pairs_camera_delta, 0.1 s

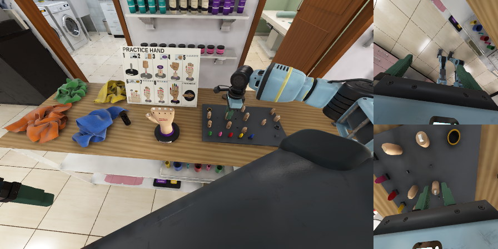R 215 -53 647, 0 63 78, 8 -77 63, 29. L -329 165 226, 0 63 78, 91 -32 26, 110. Base. Head -24 51. Camera 1312, 0 -63 -78

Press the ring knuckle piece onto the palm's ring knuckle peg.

R: position x=+0 y=+0 z=+0 rotation rx=+0.0 ry=+0.0 rz=+0.1 | L: position x=+0 y=+0 z=+0
